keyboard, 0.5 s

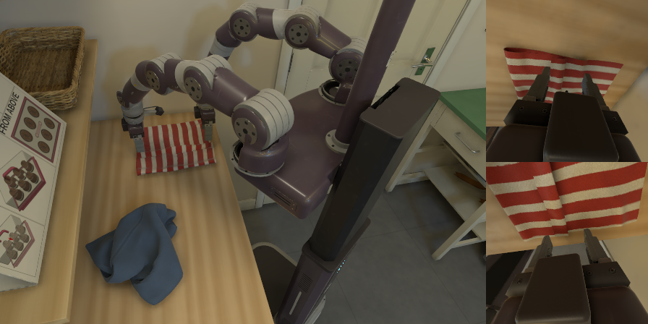R -82 851 980, 0 100 -4, -24 4 97, 64. L -327 855 907, -3 99 11, -25 -11 96, 64. Base. Camera 1755, 5 72 69, 100 -7 0

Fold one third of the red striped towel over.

R> r17 w1 i2 L> d2 r17 w1 i1
